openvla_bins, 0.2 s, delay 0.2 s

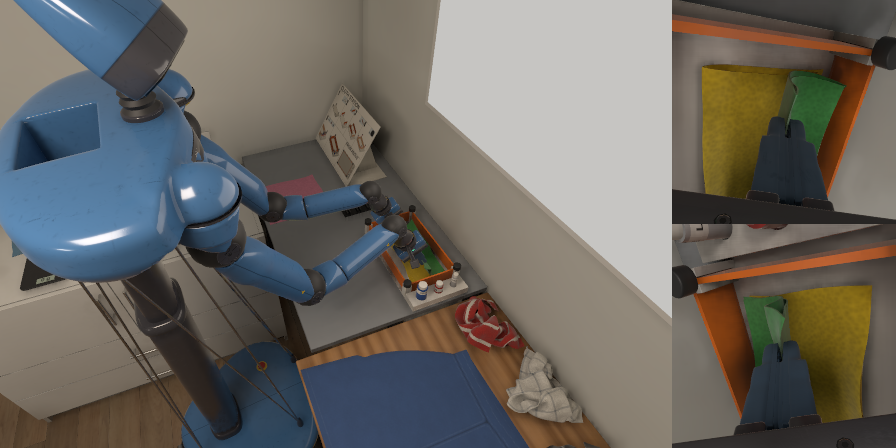R 285 118 1374, 51 48 72, -79 59 16, 2. L 224 5 1494, 51 48 71, 79 -59 -16, 2. Base. Camera 1133, -4 -71 -70

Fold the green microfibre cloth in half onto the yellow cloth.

121 138 133 124 120 136 0 120 138 133 124 121 135 0 128 128 128
